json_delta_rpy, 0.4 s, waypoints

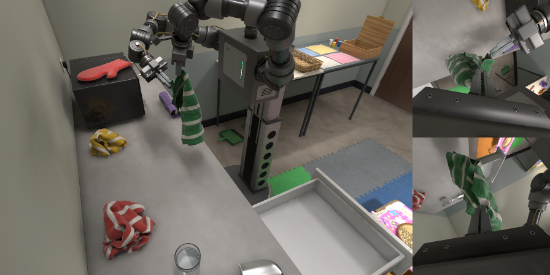R 504 96 1267, -40 78 -48, -91 -27 33, 2. L 489 183 1359, 1 -35 -94, -46 -84 30, 4. Camera 766 1015 1739, -33 -70 -63, -90 43 0

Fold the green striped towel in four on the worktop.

{"right": {"position": {"x": -6.9, "y": -17.1, "z": 27.3}, "rotation": {"roll": -10.5, "pitch": -10.4, "yaw": -4.1}, "grip": 0.00}, "left": {"position": {"x": 0.7, "y": 5.3, "z": -8.2}, "rotation": {"roll": -3.1, "pitch": -2.9, "yaw": -7.1}, "grip": 0.02}}
